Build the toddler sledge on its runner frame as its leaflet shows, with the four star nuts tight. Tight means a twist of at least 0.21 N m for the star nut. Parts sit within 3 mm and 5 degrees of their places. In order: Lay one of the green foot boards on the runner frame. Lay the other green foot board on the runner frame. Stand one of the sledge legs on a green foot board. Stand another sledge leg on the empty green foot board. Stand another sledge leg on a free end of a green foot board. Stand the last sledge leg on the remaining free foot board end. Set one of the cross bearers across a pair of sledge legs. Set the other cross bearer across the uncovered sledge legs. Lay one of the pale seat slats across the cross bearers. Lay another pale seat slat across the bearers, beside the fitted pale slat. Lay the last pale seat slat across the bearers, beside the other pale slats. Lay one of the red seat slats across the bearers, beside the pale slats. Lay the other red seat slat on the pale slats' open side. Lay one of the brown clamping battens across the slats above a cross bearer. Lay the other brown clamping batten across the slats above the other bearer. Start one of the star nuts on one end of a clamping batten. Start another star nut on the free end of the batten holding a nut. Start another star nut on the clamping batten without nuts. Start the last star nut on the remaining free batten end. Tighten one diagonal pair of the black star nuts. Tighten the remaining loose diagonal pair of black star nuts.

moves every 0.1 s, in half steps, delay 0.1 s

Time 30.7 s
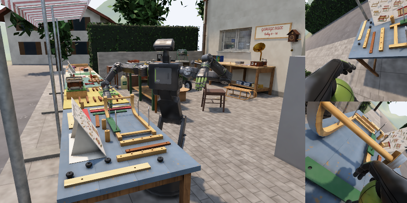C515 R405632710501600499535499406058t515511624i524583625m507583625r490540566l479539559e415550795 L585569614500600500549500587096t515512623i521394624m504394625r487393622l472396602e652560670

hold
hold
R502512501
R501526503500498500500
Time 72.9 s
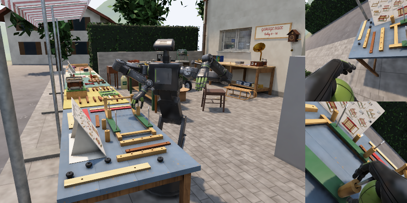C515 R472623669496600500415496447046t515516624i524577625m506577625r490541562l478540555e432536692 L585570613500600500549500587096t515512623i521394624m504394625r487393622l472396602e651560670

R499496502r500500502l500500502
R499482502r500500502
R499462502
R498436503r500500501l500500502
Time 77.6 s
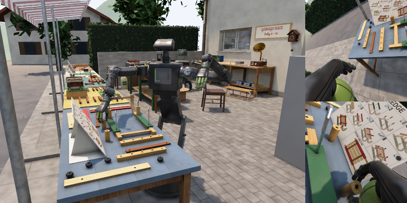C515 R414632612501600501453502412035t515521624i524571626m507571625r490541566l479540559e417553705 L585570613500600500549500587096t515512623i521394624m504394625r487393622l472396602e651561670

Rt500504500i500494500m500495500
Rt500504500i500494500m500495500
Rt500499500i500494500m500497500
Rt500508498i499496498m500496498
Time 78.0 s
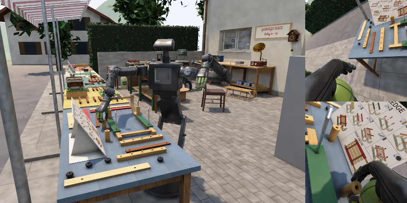C515 R414632612501600501453502412027t515524624i524565626m507566626r490541566l479540559e417553705 L585570613500600500549500587096t515512623i521394624m504394625r487393622l472396602e651561670

Rt502525492i498490496m499489495r500500498l500500498
Rt504540484i497484493m499483492r500500497
Rt505541482i497481493m499481491l500500497
R501496503i497480492m499480490r500500497
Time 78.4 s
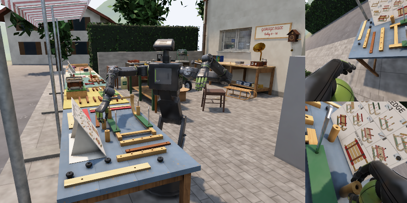C515 R414632612501600501453502412022t516527624i524563625m506565625r490540564l479540558e417553705 L585570613500600500549500587096t515512623i521394624m504394625r487393622l472396602e651561670

R501484503m499479490r500500497l501501498
R498466503t504540481l501501498e500478500
R499440504r500500497l500501498
R505416503
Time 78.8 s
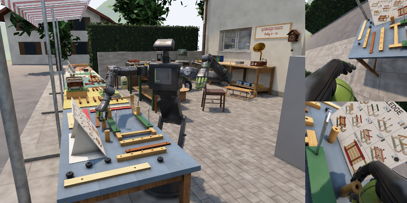C515 R413629612501600501453502412021t516528624i524562625m506565625r490540561l479540555e417551705 L585570613500600500549500587096t515512623i521394624m504394625r487393622l472396602e651561670

R511402502r500501497l500500498
R517398504
R528400501r500501498l500501498e508448503
R542404501
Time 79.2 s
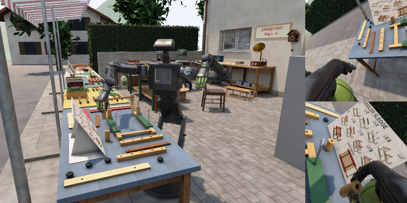C515 R415609612501600501453501412021t516528624i525562625m507565625r490541558l479541553e416542708 L585570613500600500549500587096t515512623i521394624m504394625r487393622l472396602e651561670

R559414501
R571424501r499501499
R584440500
R594454499e534464474
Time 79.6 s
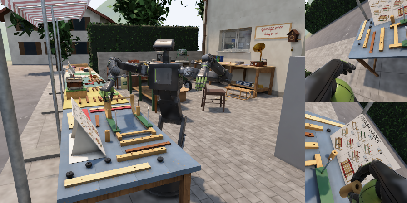C515 R427591612501600501453501412021t516528624i525562625m507565625r490542557l478542551e419532708 L585570613500600500549500587096t515512623i521394624m504394625r487393622l472396602e651561670

R599470498e539466470
R604480499
R604490499
R604496499
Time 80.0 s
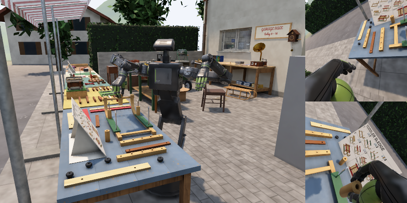C515 R449584611501600501453501412021t516528624i525562625m507565625r490542556l478542551e426525702 L585570613500600500549500587096t515512623i521394624m504394625r487393622l472396602e651560670

R603498500e552486460
R603498500e558484459
R604498499e562488460 Le502494504
R602498498e564494461
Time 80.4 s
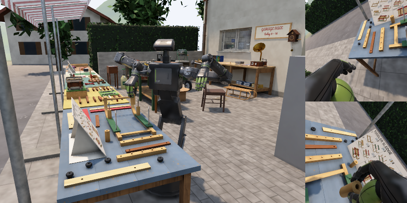C515 R471583610501600501453501412021t516528624i525562625m507565625r490542556l478542551e437522694 L585570613500600500549500587096t515512623i521394624m504394625r487393622l472396602e651560670

R594498499e564496465
R581498501
R557502501t503539482r500501499
R529506503
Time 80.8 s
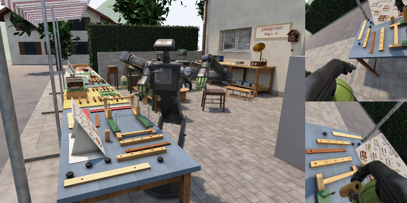C515 R492584609501600501453501412021t516528624i525562625m507565625r490542556l478542551e450520687 L585570613500600500549500587096t515512623i521394624m504394625r487393622l472396602e652559671

R509504504
hold
hold
R501498503
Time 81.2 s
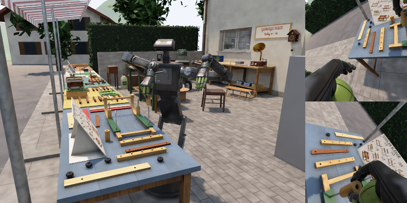C515 R496585609501600501453502412021t516528624i525562625m507565625r490543556l478542551e453521685 L585570613500600500549500587096t515512623i521394624m504394625r487393622l472396602e652559671

hold
R501506503
R501516503
R501518503
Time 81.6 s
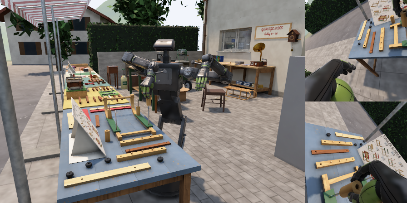C515 R496585609501600501453502412021t516528624i525562625m507565625r490543556l478542551e453521685 L585570613500600500549500587096t515512623i521394624m504394625r487393622l472396602e652559671

R499516502499502502500
R498522503
R498534503
R498548503e505520489
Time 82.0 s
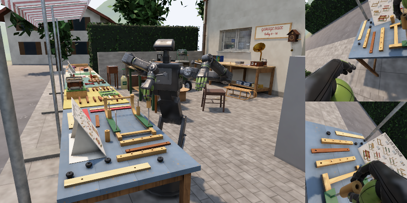C515 R497590609500600501453501412021t516528624i525562625m507565625r490543556l478542551e453524684 L585570613500600500549500587096t515512623i521394624m504394625r487393622l472396602e652559671

R499558502
R497562501
R499566502
R498564503
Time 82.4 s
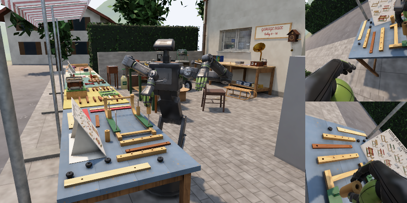C515 R496602609500600501453501412021t516528624i525562625m507565625r490543556l478542551e453529681 L585570613500600500549500587096t515512623i521394624m504394625r487393622l472396602e652559671

R499562502e509534487
R499560502
R499554502
R499540502e497542493
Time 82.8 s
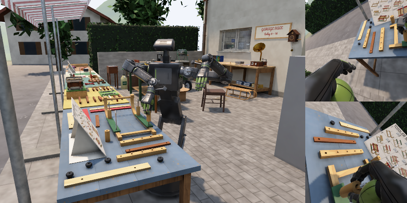C515 R496616609500600501453501412021t515527624i524562625m507565625r490543556l478542551e454537679 L585570613500600500549500587096t515512623i521394624m504394625r487393622l472396602e652559671

R499524502e496536495
R498510503
R498502503
hold
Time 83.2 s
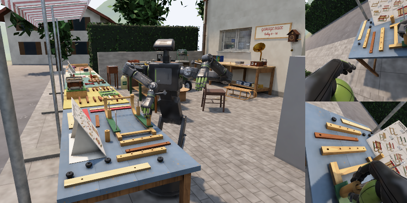C515 R497623609501600501453501412021t515528624i524562625m507565625r490543556l478542551e454543678 L585570613500600500549500587096t515512623i521394624m504394625r487393622l472396602e652559671

hold
Rt501521493i498490497m499489496
Rt501500500i500499500m500499500
Rt500498500i500502500m500502500
Rt500497500i500504500m500504500
Rt500492500i500511500m500510500r500499502l500499501
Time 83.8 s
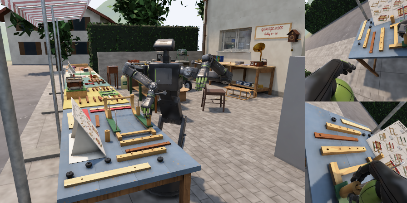C515 R496623609501600501453501412026t516524624i525564625m506567625r490543556l478542551e454543678 L585570613500600500549500587096t515512623i521394624m504394625r487393622l472396602e652559671

Rt500490500i499513500m500511500r501497503l500500503
Rt500493500i499509500m500507500r500498506l500499504
Rt500498500m500502500r500499504
R499496502t500501500l501498505
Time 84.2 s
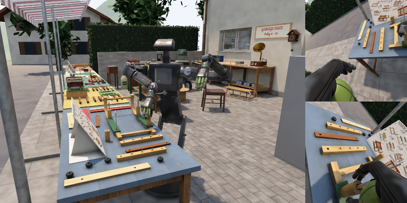C515 R496623609501600501453501412046t515516624i524576625m506577625r490540560l478541555e454543678 L585570613500600500549500587096t515512623i521394624m504394625r487393622l472396602e652559671

Rr500500502l501498503
R499492502r500500502l501499503
R501480503r500500502
R499462504r500500502
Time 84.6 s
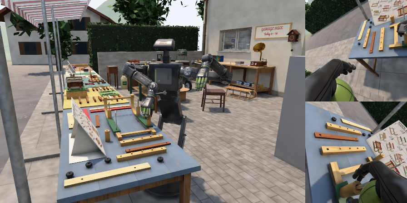C515 R496622609501600501453501412045t515517624i524576625m506577625r490540563l479539558e454543678 L585570613500600500549500587096t515512623i521394624m504394625r487393622l472396602e652559671

R498440503r500500502l500500501
R498424503r500500502
R501414503e500454512
R501412503e501452513
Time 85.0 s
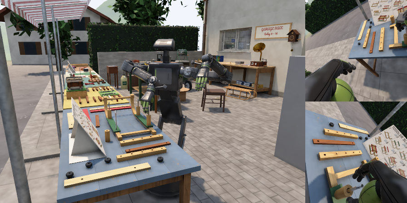C515 R496609609501600501452501412045t515517624i524576625m506577625r490540565l479539560e452537680 L585570613500600500549500587096t515512623i521394624m504394625r487393622l472396602e652559671

R499418504e501458513
R499434504
R498454503
R499472502
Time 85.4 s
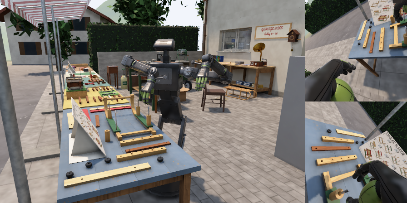C515 R497594609500600501453501412045t515517624i524576625m506577625r490540566l479539560e452528683 L585570613500600500549500587096t515512623i521394624m504394625r487393622l472396602e652559671

hold
hold
hold
R499498504 B501502499
